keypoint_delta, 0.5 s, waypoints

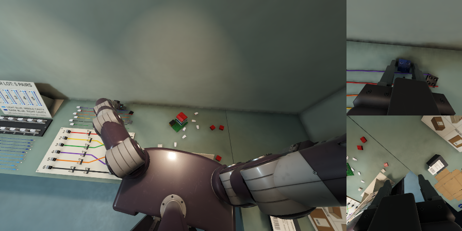R 471 520 89, 1 100 0, 75 -1 -66, 74. L -444 903 597, 8 89 44, 98 0 -18, 46. Base. Head 12 60. Camera 925, 0 87 50, 100 0 0

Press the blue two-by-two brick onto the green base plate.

R500500500500500500500500500 L500500499466499508534499496 B500500500
